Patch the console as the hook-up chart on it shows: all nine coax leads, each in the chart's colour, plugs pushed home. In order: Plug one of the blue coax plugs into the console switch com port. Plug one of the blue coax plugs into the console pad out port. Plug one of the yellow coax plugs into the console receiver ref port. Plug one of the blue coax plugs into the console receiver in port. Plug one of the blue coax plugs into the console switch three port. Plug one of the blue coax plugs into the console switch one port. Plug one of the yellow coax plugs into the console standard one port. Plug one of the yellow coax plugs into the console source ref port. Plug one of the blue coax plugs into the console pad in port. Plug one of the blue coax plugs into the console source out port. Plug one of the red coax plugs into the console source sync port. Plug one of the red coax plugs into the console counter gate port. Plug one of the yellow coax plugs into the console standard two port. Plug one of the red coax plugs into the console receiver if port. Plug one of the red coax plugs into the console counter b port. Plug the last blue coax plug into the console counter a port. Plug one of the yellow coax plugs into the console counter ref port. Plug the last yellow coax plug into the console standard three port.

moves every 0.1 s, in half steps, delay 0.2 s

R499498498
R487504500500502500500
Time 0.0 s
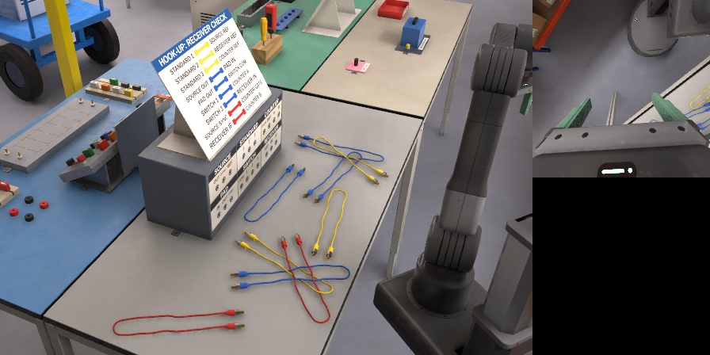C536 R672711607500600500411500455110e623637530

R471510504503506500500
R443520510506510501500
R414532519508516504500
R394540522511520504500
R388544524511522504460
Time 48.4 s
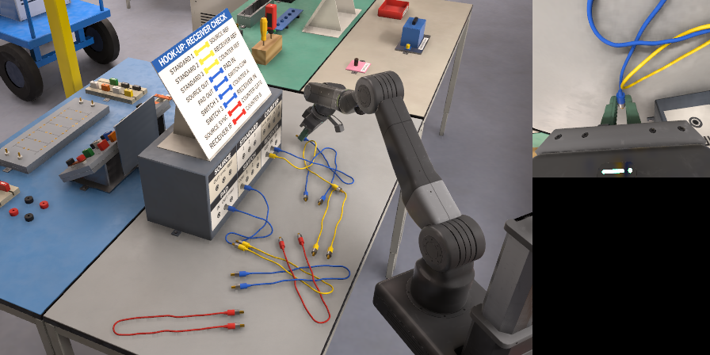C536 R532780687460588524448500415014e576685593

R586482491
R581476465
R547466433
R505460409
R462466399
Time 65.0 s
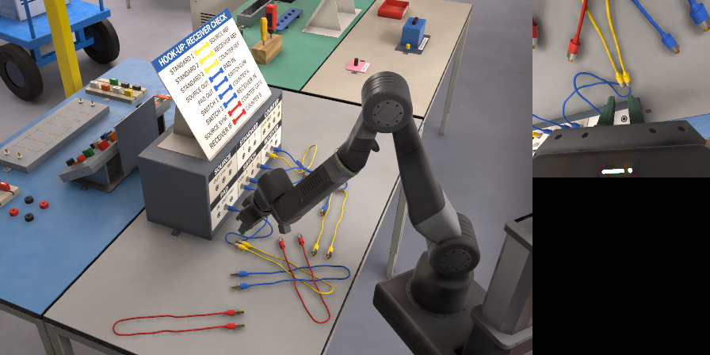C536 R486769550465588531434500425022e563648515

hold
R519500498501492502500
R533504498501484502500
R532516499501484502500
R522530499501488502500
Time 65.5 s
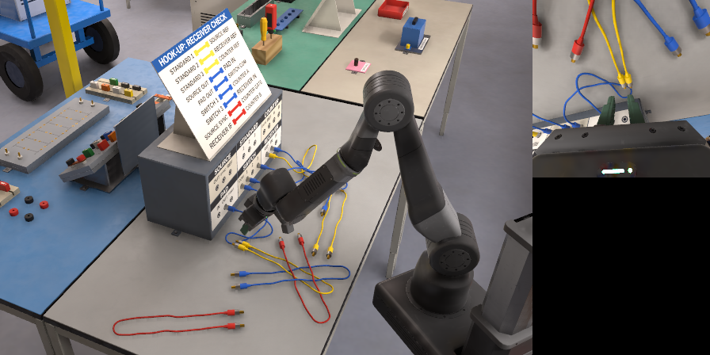C536 R488769550463588530437500422022e564647515

R512538499
R504534499
R502528499
R503522500
R503520500
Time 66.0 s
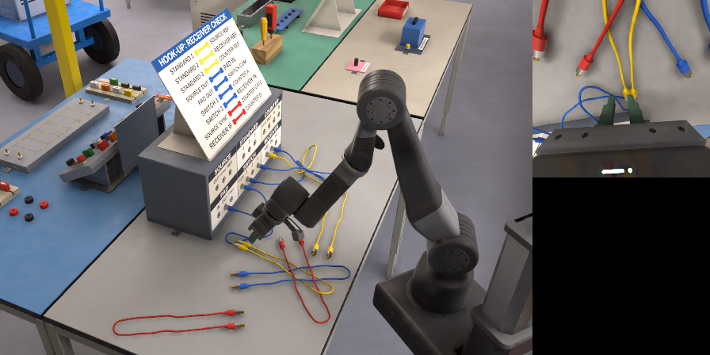C536 R492777550461588528443501418022e562649519

R503518500
R503516500
R503514500
R501508502
R500504500497500500540
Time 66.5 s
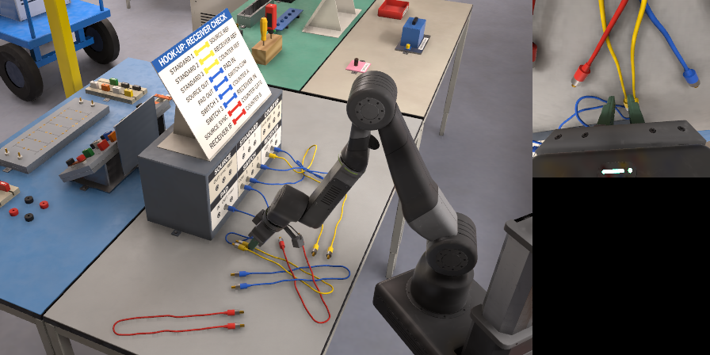C536 R492783550461588528443501418022e558652524

R502500499498500501540
R502500499500500500540
R503498500500500500535
hold
hold
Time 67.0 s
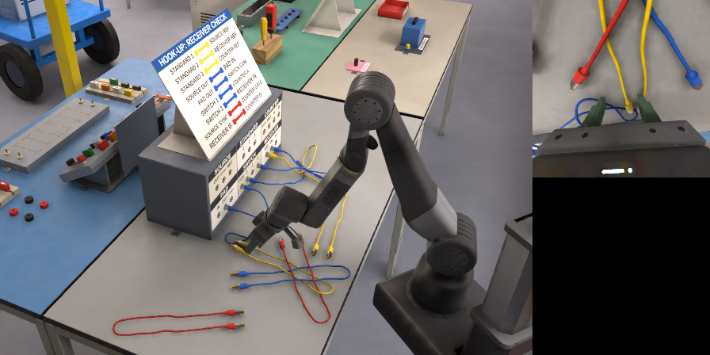C536 R492784550461588527443500418066e557653525

hold
R500488500
R496476501500500500460
R485468504500500500460
R478468504500500500460
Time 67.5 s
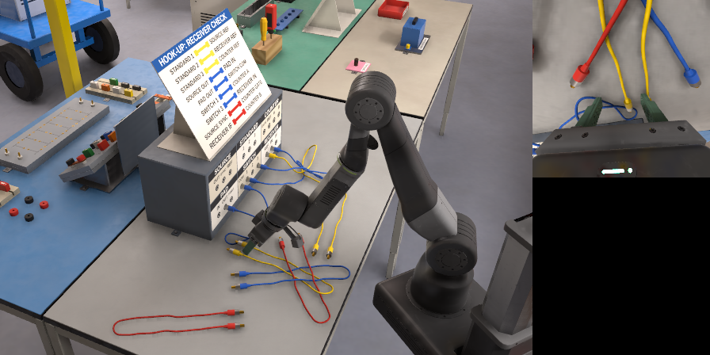C536 R491781550461588527443500418069e558651523

R478476504
R482484503
R491492502500500500478
hold
hold
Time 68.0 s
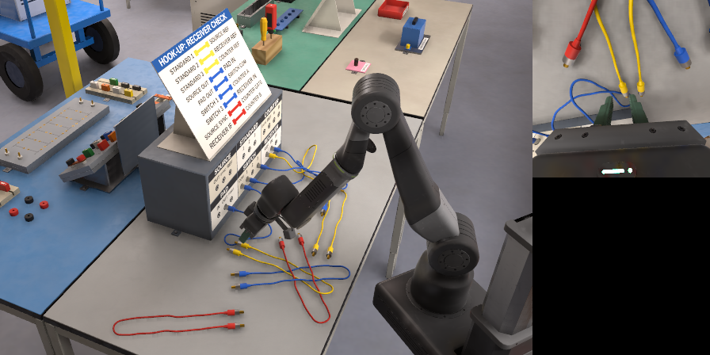C536 R486776550461588527443500418029e559650518

hold
hold
hold
R494508499501506502500
R489516498501510502500
R492524499500508500500
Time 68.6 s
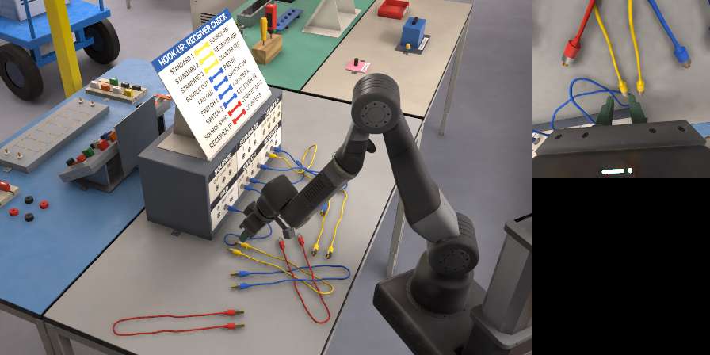C536 R486776551461588527442500418026e559650518

R497524500
R501522502
R503518500
R503512500
R502506499500500500474
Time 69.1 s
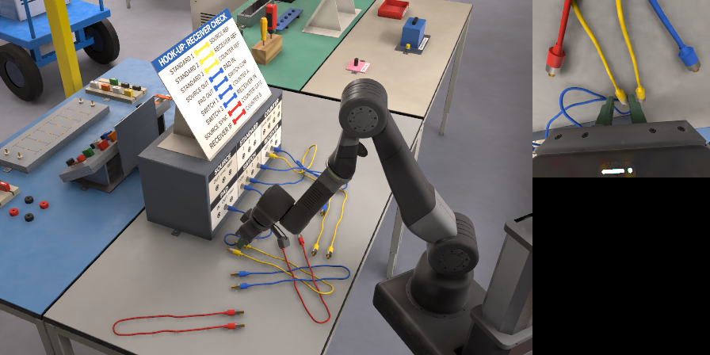C536 R484783551462588529439500421026e552655521

hold
hold
hold
hold
hold
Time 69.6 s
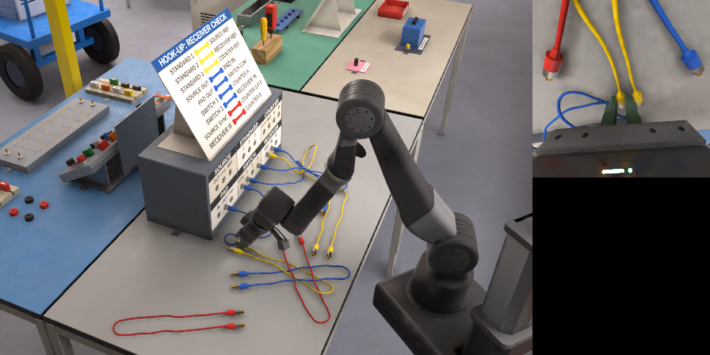C536 R484784550462588529439500421014e552655521

R503498500
R503492500
R503482500
R502466503
R503450508
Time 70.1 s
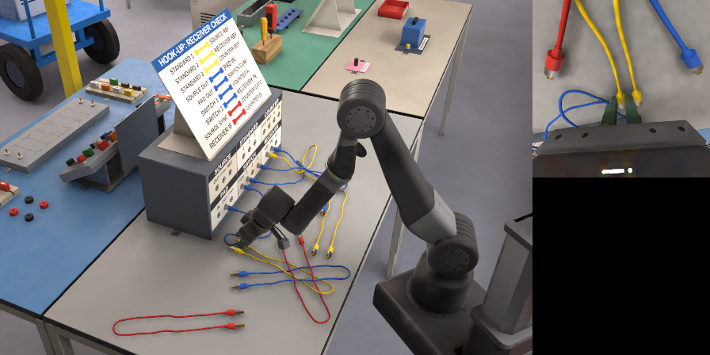C536 R484783551462588529439500421014e552655521

R508432521
R516422538
R523430565502498499500
R530442587502494499500
R532448596500492500500
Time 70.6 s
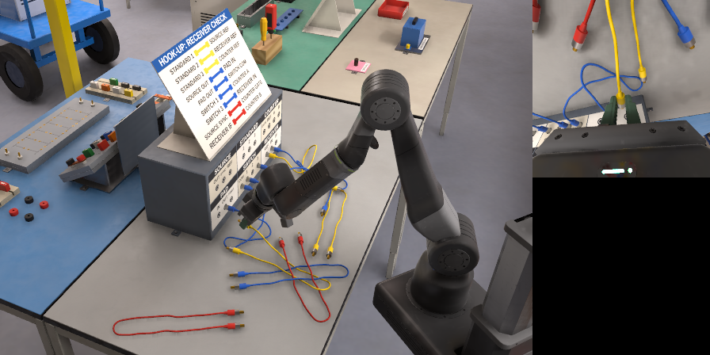C536 R486767557462588529439500421014e563648518

R531446594500492500500
R531446592502488499500
R530444590502484499500
R527446587500482497500
R519452583500480497500
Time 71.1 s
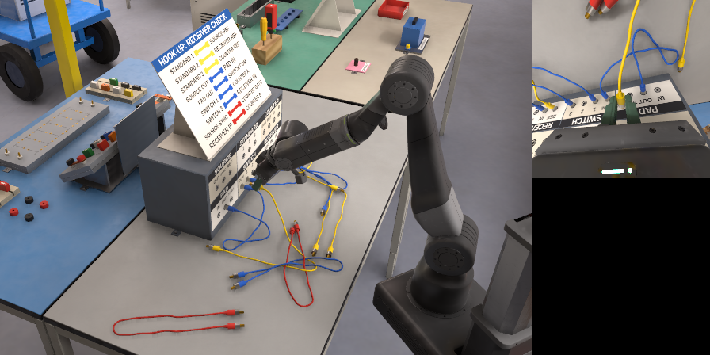C536 R495751585459588524448500414014e577643527

R500472570500482500500
R482492556500488500500
R476504535502494499500
R482508516
R492504503
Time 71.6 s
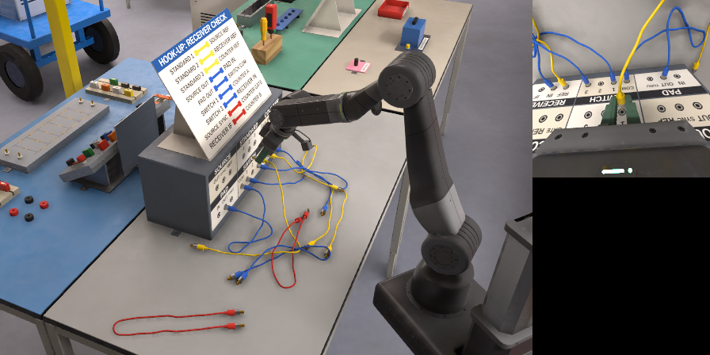C536 R494745602457588519460500408014e576645535

hold
hold
hold
hold
hold
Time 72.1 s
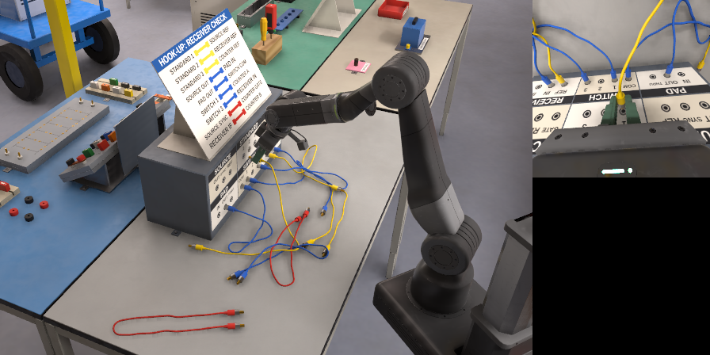C536 R492746602457588519460500408014e574646536

hold
R503498498
R503498498500498500500
hold
hold
